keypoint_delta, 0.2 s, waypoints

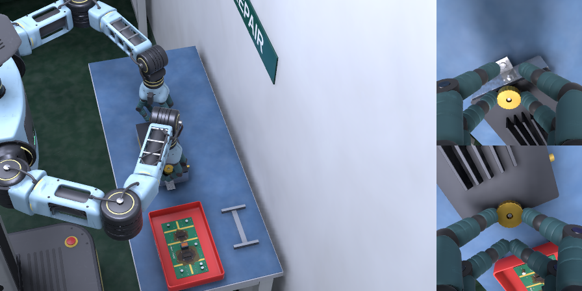R -96 1481 1136, 0 100 0, 99 0 -14, 20, tips 19 -18 130, 19 19 130, -19 7 127, -19 -6 127. L -143 1482 1360, 0 100 0, 98 0 -20, 18, tips 19 17 131, 19 -17 131, -19 -19 132, -19 19 132. Base. Camera 2349, 2 77 64, 100 -3 0

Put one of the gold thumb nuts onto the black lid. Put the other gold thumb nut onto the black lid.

R489502506523499512478499486t500511496i500482493m500496498r500505498 L510501494486499483517499519t500500500i500500500m500509497r500493498 B500500500
